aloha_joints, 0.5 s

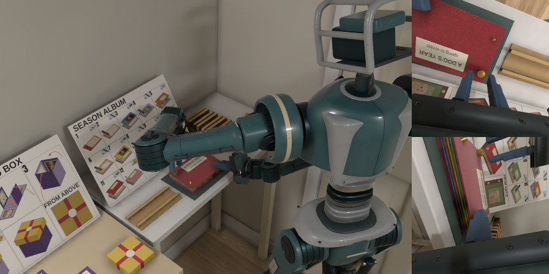R joints 34 -11 -98 78 -38 -53 -6, 342 281 43, 70 65 -29, 21 20 96, 0. L joints 18 85 -38 111 -102 72 -115, 344 431 69, 1 -1 -100, -64 77 -1, 28. Torso joints 474. Base. Camera -865 652 1155, 76 -21 -62, -26 -96 0
[0.310, 1.491, -0.663, 1.945, -1.774, 1.263, -2.011, 0.25, 0.590, -0.191, -1.711, 1.360, -0.662, -0.926, -0.106, 0.00, 0.474, 0.000, 0.000, 0.000]

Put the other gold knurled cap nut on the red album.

[0.521, 1.250, -0.651, 1.904, -1.805, 1.510, -1.598, 0.25, 0.590, -0.191, -1.712, 1.357, -0.658, -0.925, -0.107, 0.00, 0.474, 0.000, 0.000, 0.000]
